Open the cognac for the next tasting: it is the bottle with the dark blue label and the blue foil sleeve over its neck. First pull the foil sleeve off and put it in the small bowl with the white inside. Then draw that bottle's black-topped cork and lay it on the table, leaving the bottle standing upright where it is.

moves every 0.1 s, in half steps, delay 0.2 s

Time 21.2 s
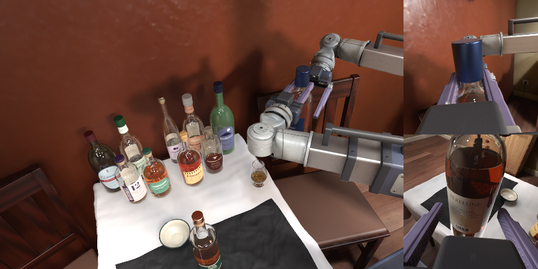C542 R553641421447543427419499559080e604613449 L553613421559500581581501441031e539613360

L514496519
R504496499500500500460 L512496513
R504496499500500500460
R502498499500500500460
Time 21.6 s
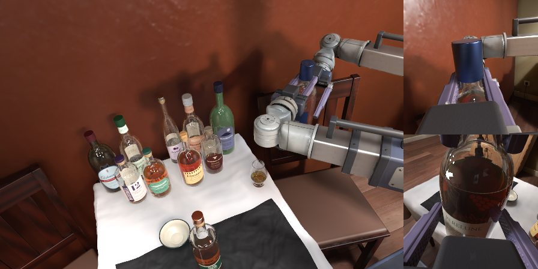C542 R553640421447543427419500559080e604613449 L558613427559500581581500441031e543613365

R502498499500500500460 L502496499
R502498499500500500460
R504498499500500500490
R504498499500500500490
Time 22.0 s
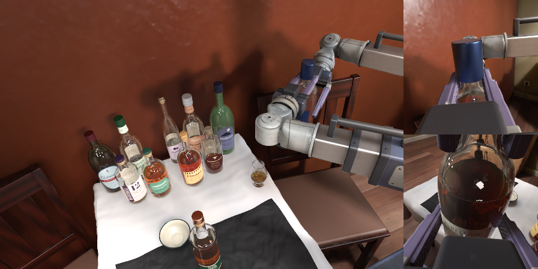C542 R553640421447543427419500559071e604613449 L558613428559500581581500441031e544613365

R504498499500500500490
hold
hold
hold
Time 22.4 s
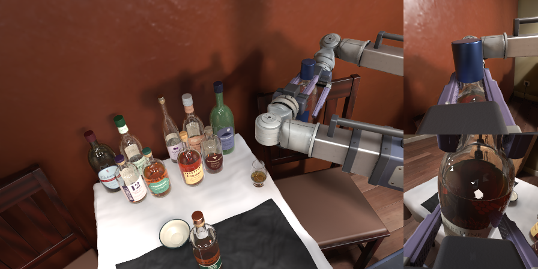C542 R553640421447543427419500559071e604613449 L558613428559500581581500441031e544613365

hold
L502498499500500500519
hold
hold
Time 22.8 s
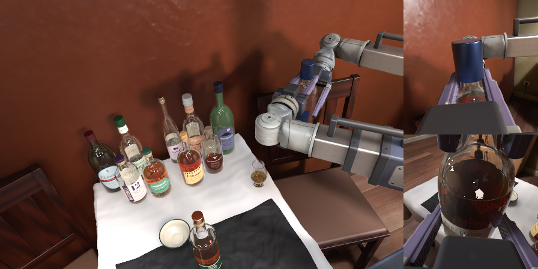C542 R553640421447543427419500559071e604613449 L558613428559500581581500441031e544613365

hold
hold
R501496502
hold
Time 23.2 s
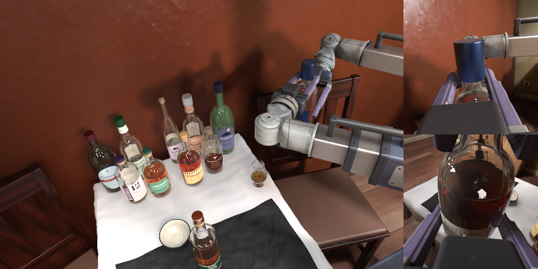C542 R553641421447544427419500559071e604613449 L558613428559500581581500441049e543613365

hold
R504498501500500500500 L504494499
R506506505504500499500 L502490499504500499500
R508512506505500496500 L502484499505500496500
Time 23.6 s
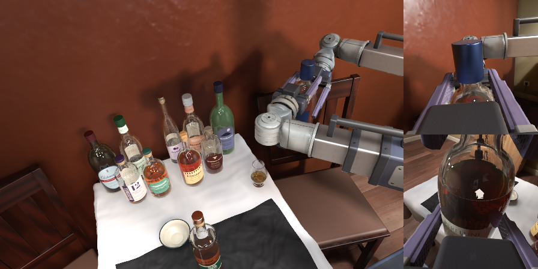C542 R553641421447544427419500559071e604613449 L558613428559500581581500441050e543613365

R509514508507500496500 L502482499505500496500
R509512508507500496500 L502484499505500496500
R506508506505500496500 L501484497505500496500
R506504505
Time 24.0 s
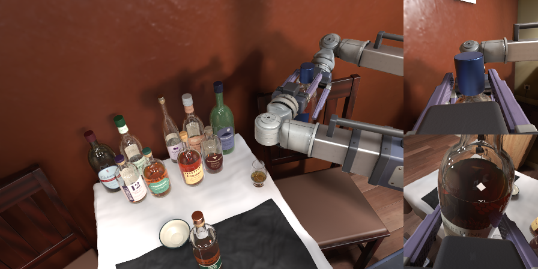C542 R554644422449549430419500559071e604613449 L558611428559496581581500441050e543613365

L502494499
hold
hold
hold
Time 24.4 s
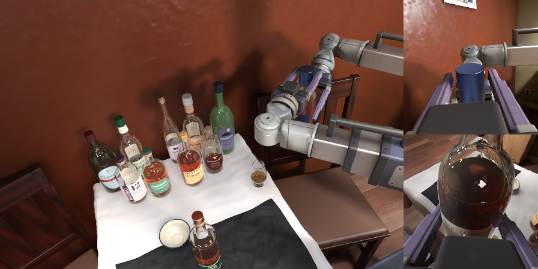C542 R554645423450551431419500559071e604613449 L558609428559494581581500441050e543613365

L504498499500500500482
hold
hold
L502496499
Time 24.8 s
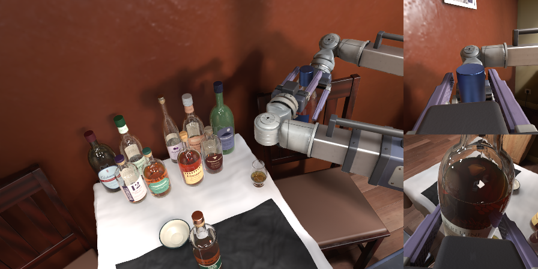C542 R554645423450551431419500559071e604613449 L558609428559494581581500441050e543613365

hold
L502496499500498500494
R505500503502500499500 L502494499502498499500
R506504505504502499500 L501488497504500499500
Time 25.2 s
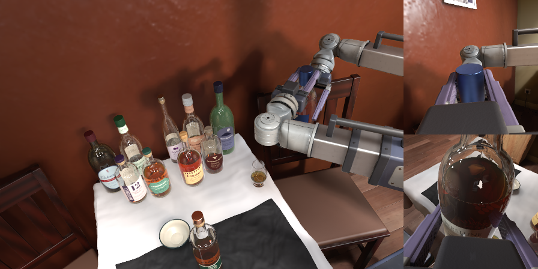C542 R554645423450551430419500559071e604613449 L558609428559494581581500441035e543613365

R508508506506502498500 L501484496506500498500
R507504502 L501488497504500499500
R505500503502498499500 L501490497
hold
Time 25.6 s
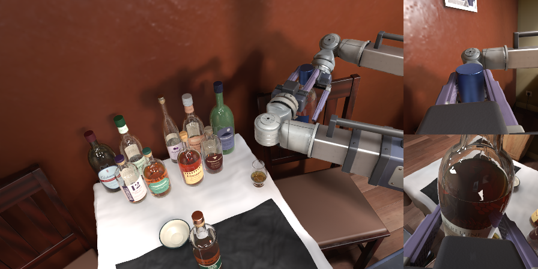C542 R555647424450554432419500559071e604613449 L557608427558491581581500441035e543613365

L502496499500500500500
hold
hold
R505500503502500499500 L503492497502500499500
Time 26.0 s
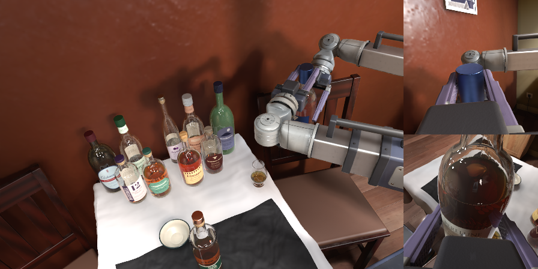C542 R555647424451555432419500559071e604613449 L557607427558490581581500441035e543613365

R508506504504500499500 L501486496503500497500
R509508508505500496500 L500482494505500496500
R509510510505500496500 L498478494507500496500
R509510510507500496500 L498478492507500496500
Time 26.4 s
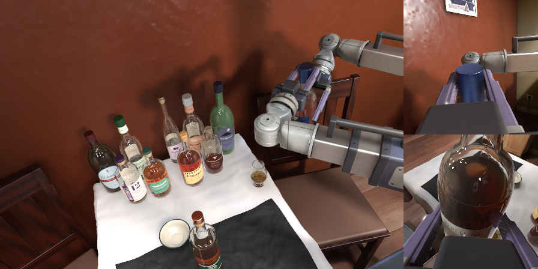C542 R555649424452557433419500559071e604613449 L557606427558488580581500441035e543613364

R509508508505500496500 L498480492507500496500
R508506506503500497500 L500484494505500496500
R506504505504500499500 L500488494503500497500
L489492478
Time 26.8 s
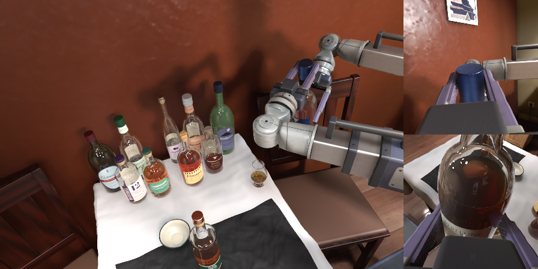C542 R557652426454561436419500559071e604613449 L556602425557482580581500442035e542613364

L474496462
L455504457498494501500
L441510464495486504500
L432518483491476505500
